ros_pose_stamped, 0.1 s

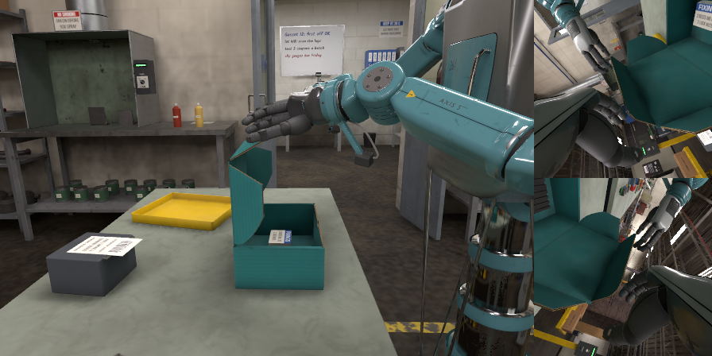R 513 -111 296, 94 -9 -32, 15 98 17, 55, tips 15 13 124, 21 82 125, 4 83 125. L 508 136 296, 94 13 -32, -19 97 -16, 54, tips 15 -14 124, 21 -83 125, 4 -83 125. Base. Camera 428 747 370, 9 -97 -25, -100 -9 -2
right_pose: {position: {x: 0.5134, y: -0.1113, z: 0.2959}, orientation: {x: 0.109, y: 0.805, z: 0.026, w: 0.583}}
right_gripper: {position: 0.0547}
right_thumb: {thumb_x: 0.0150, thumb_y: 0.0129, thumb_z: 0.1242}
right_index: {index_x: 0.0210, index_y: 0.0823, index_z: 0.1253}
right_middle: {middle_x: 0.0037, middle_y: 0.0831, middle_z: 0.1247}
left_pose: {position: {x: 0.5077, y: 0.1358, z: 0.2961}, orientation: {x: -0.126, y: 0.804, z: -0.011, w: 0.581}}
left_gripper: {position: 0.0542}
left_thumb: {thumb_x: 0.0149, thumb_y: -0.0135, thumb_z: 0.1243}
left_index: {index_x: 0.0210, index_y: -0.0825, index_z: 0.1254}
left_middle: {middle_x: 0.0045, middle_y: -0.0830, middle_z: 0.1251}
base: {forward: 0.0000, left: 0.0000, turn_left: 0.000}

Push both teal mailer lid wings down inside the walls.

right_pose: {position: {x: 0.5255, y: -0.1117, z: 0.2937}, orientation: {x: 0.139, y: 0.843, z: 0.045, w: 0.518}}
right_gripper: {position: 0.0602}
right_thumb: {thumb_x: 0.0148, thumb_y: 0.0088, thumb_z: 0.1241}
right_index: {index_x: 0.0209, index_y: 0.0843, index_z: 0.1252}
right_middle: {middle_x: 0.0038, middle_y: 0.0842, middle_z: 0.1248}
left_pose: {position: {x: 0.5200, y: 0.1375, z: 0.2939}, orientation: {x: -0.159, y: 0.840, z: -0.032, w: 0.518}}
left_gripper: {position: 0.0595}
left_thumb: {thumb_x: 0.0147, thumb_y: -0.0096, thumb_z: 0.1242}
left_index: {index_x: 0.0210, index_y: -0.0844, index_z: 0.1253}
left_middle: {middle_x: 0.0045, middle_y: -0.0841, middle_z: 0.1251}
base: {forward: 0.0001, left: -0.0001, turn_left: 0.000}
